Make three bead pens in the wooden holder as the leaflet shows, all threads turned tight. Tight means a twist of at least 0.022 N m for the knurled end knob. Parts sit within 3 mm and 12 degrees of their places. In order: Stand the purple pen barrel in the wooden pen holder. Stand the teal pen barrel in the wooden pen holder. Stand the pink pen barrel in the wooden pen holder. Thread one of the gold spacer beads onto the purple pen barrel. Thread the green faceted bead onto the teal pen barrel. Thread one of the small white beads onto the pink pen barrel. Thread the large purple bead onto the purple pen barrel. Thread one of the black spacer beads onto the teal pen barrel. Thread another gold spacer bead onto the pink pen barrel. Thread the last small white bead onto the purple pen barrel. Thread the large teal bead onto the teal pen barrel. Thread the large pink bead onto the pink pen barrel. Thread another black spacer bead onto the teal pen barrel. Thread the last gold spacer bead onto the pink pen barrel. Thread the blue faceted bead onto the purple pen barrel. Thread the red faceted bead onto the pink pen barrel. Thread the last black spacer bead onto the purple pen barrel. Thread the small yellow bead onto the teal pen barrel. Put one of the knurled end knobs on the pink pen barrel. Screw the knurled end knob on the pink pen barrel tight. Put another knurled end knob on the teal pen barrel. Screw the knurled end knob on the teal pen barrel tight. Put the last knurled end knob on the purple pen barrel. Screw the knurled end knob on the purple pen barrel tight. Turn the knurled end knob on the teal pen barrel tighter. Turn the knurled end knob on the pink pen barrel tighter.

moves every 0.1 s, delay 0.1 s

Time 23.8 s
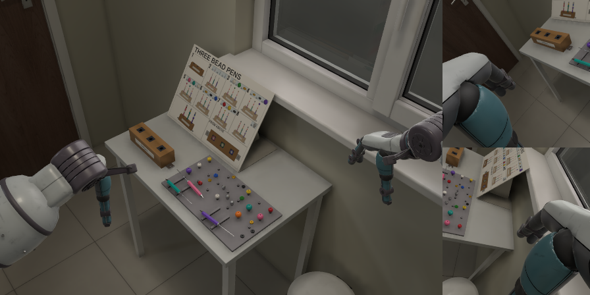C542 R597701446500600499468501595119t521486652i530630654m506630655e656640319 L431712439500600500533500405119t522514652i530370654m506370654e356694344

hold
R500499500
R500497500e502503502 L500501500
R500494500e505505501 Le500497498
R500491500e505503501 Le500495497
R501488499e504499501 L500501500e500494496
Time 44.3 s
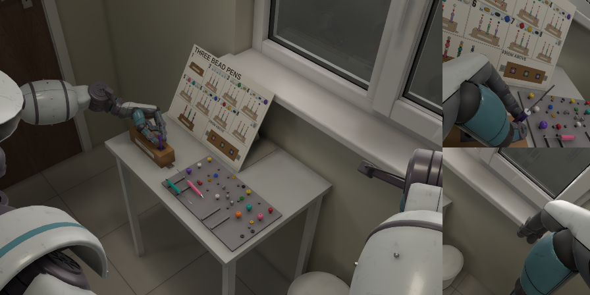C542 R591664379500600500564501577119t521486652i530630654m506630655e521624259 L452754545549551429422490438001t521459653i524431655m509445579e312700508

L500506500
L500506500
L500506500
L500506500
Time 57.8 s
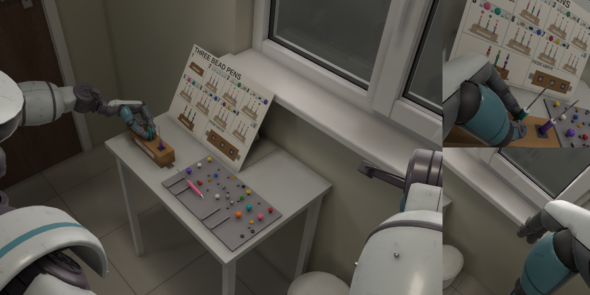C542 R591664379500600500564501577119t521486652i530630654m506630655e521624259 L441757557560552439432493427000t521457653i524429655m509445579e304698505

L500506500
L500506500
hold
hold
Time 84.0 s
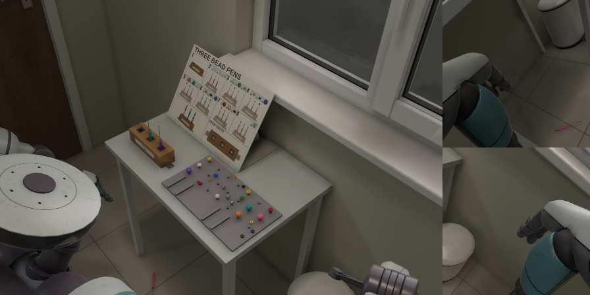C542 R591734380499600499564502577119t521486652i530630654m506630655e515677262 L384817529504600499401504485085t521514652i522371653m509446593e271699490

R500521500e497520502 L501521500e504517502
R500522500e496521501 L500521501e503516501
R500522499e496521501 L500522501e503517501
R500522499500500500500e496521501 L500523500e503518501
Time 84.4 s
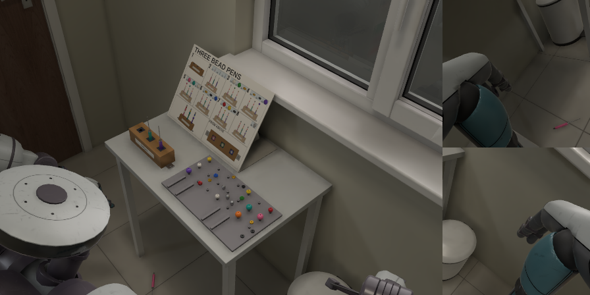C542 R591744380499600499564502577119t521486652i530630654m506630655e514686263 L384827530504600500401504485085t521514652i522371653m509446593e273706490

R500521500e496521501 L500522500e503518501
R500522500e497521501 L500521500e502518500
R500520500500500500500e497521500 L500520500e502517500
R499517499e496519500 L500517500501500499500e501516499
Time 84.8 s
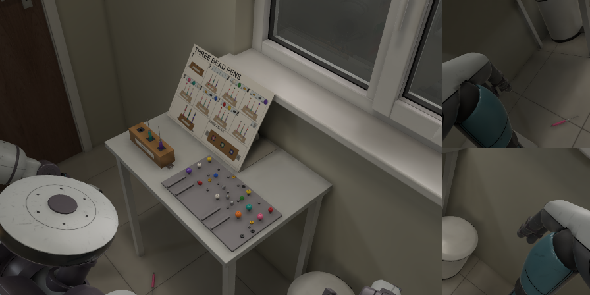C542 R591753379499600499564501577119t521486652i530630654m506630655e513694264 L384836529504600499401504485085t521514652i522371653m509446593e274713491

R499513499e497516500 L500514500e501513499
R499511499500500500500e498511500 L500511499e500510500
R500508500e499507500 L500508500e500507501
Re500504500 Le500504501
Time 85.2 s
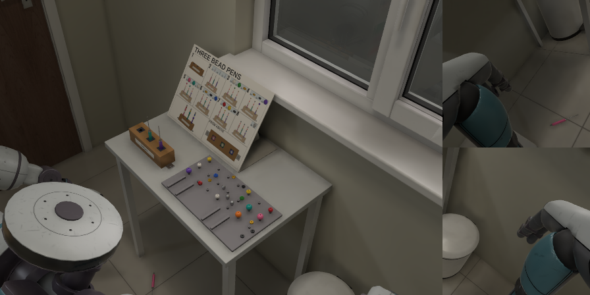C542 R591758379499600499564501577119t521486652i530630654m506630655e511701264 L384841529505600500401505485085t521514652i522371653m509446593e274719490

L500502500
hold
R500501500
hold
L500501500t500495501i500501500
L503508500t500491501i500504501
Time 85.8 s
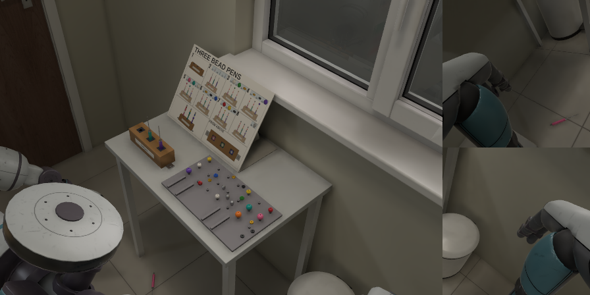C542 R591759379499600499564501577119t521486652i530630654m506630655e512702264 L384841529505600500401505485085t521514652i522371653m509446593e274720490

L507519500t500489501i500507501
L514533500t500489500i500506500
L518544501t500489500i500506499
L521551500t500489500i500507499
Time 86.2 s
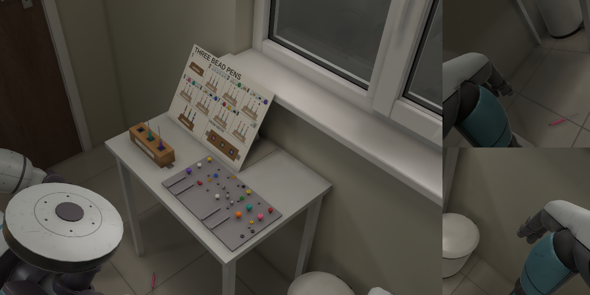C542 R591759379499600499564501577119t521486652i530630654m506630655e512702264 L386846529505600500401505485070t522504653i522381656m509446593e277725496

L521552500t500489500i500508499
L522552500t500490497i499509500
L522551501t501489490i500510496
L522552501t502489483i500511491
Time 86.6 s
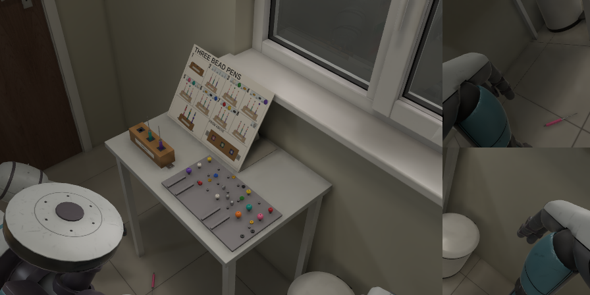C542 R591759379499600499564501577119t521486652i530630654m506630655e512702264 L396870529505600500401505485050t522489653i522391655m509446593e281746505

L521552501t502491484i502510486
L522551502t502493489i503509484
L522551502t501493495i503509489e519554504
L522552501501501500500i502509495e521553502
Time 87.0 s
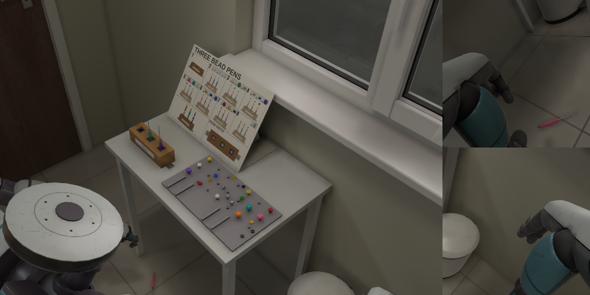C542 R591759379499600499564501577119t521486652i530630654m506630655e512702264 L404891530505600500401505485030t524476635i523406640m509446593e287771508

L522551501t499495500i501510499e522551500
L521552501t499494500i500505500e523550497
L522551502t500497500i500504500e525548497
L522552501e527546496
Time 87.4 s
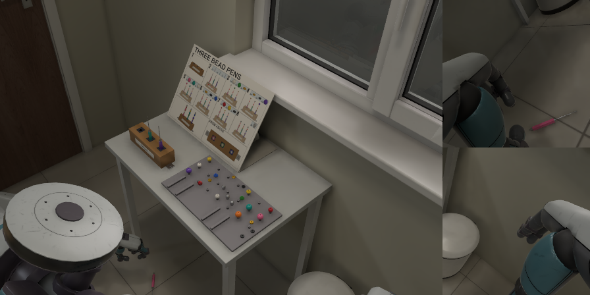C542 R591759379499600499564501577119t521486652i530630654m506630655e512702264 L413912530505600500401505486018t524469633i526417635m509446593e296792508

L522552500t500499500e529543496
L521551501t500498500
L521550501t500501500i500502500m500500499
L518544501t500501500i500501500m499500500
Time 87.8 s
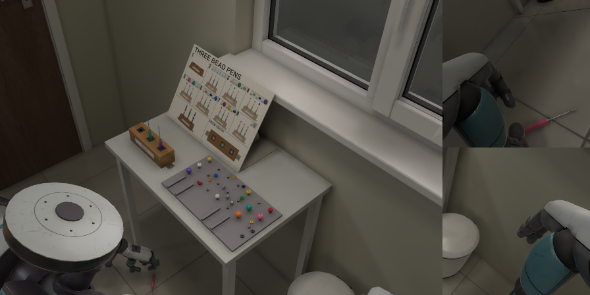C542 R591759379499600499564501577119t521486652i530630654m506630655e512702264 L422933530506600500401505486014t524466633i526418635m509446593e309809507

L514533501t500501500
L507519501t500498500i500499500
L503508501
Lm501500500
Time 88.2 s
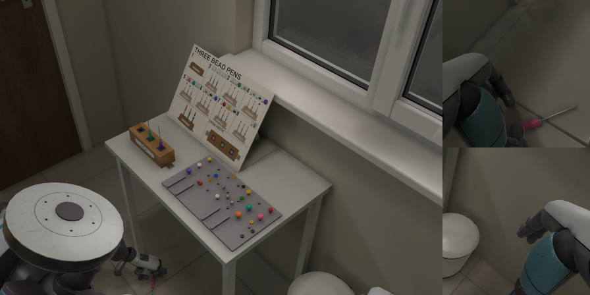C542 R591759379499600499564501577119t521486652i530630654m506630655e512702264 L428947530506600500401505486014t524467633i526419635m508446593e319819507

hold
hold
L500506497
L500512494500499499500
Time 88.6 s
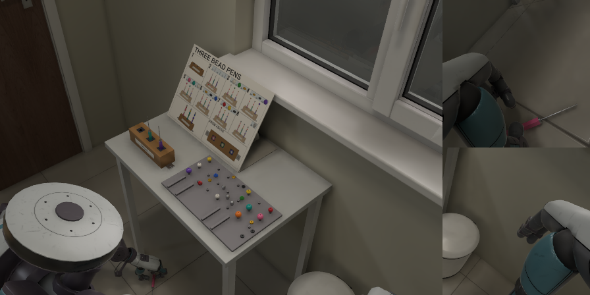C542 R591759379499600499564501577119t521486652i530630654m506630655e512702264 L428948530505600500401505486013t524465633i526418635m509446593e319819507

L500516494
L500516497
L501514499
L500513499
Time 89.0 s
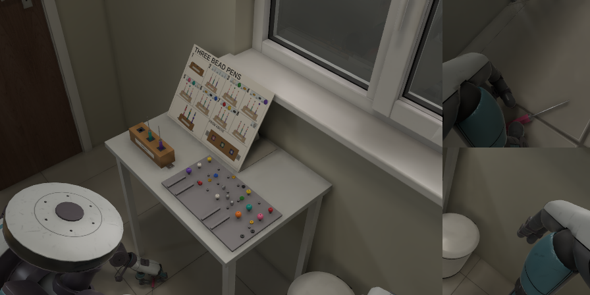C542 R591759379499600499564501577119t521486652i530630654m506630655e512702264 L428954528506600500401506485013t524465633i526418635m509446593e322822506

L500507501
hold
hold
L500500500
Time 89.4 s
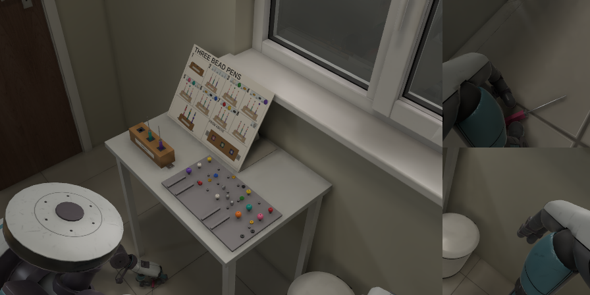C542 R591759379499600499564501577119t521486652i530630654m506630655e512702264 L428957528506600500401506485013t524465633i526418635m509446593e325822508

hold
L500502500
L500503500
L500503500
L500500500
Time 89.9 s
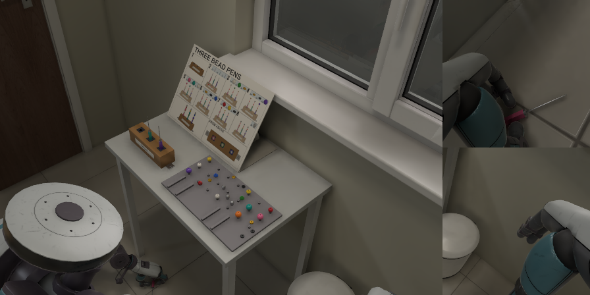C542 R591759379499600499564501577119t521486652i530630654m506630655e512702264 L428957528506600500401506485013t524465633i526418635m509446593e325822508

hold
hold
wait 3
Lt500498500i500502500
Lt500496500i500505500
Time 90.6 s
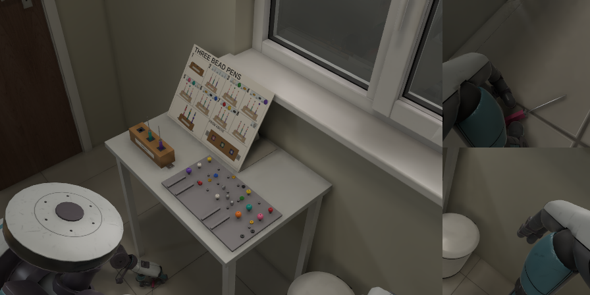C542 R591759379499600499564501577119t521486652i530630654m506630655e512702264 L428957528506600500401506485013t524465633i526418635m509446593e325822508

hold
Lt500497500i501505500
Li501505500
Lt500498500i501505500
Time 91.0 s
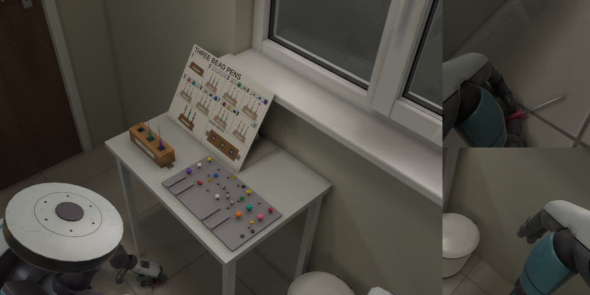C542 R591759379499600499564501577119t521486652i530630654m506630655e512702264 L428957528506600500401506485006t524461633i526424635m509446593e325822508

Lt500498500i500505500
Lt500497500i500505500
Lt500496500i500505500
Lt500496500i501505500
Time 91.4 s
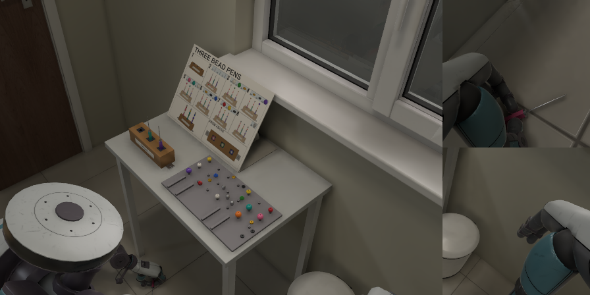C542 R591759379499600499564501577119t521486652i530630654m506630655e512702264 L428957528506600500401506485001t524459633i527430636m509446593e325822508

Lt500500499i500501499
Lt500498498i500502498m500500498
Lt500497498m500501496
L500501500t501496499i501503499
Lm500500496
